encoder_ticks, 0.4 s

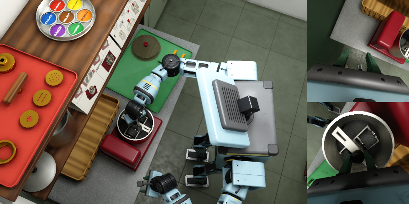R joints 94 15 -87 77 -96 90 -64, 512 -54 200, -1 -1 -100, 81 59 -1, 36. L joints 102 70 -79 128 -103 83 51, 432 300 320, 43 -5 -90, -13 -99 -1, 50. Torso joints 505. Base. Camera 417 470 1797, 0 -38 -93, -100 -7 3
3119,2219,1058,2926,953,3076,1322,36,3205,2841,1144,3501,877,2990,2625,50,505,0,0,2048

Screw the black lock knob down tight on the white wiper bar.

3107,2214,1076,2924,936,3088,1892,26,3204,2842,1144,3500,877,2989,2623,50,505,0,0,2048
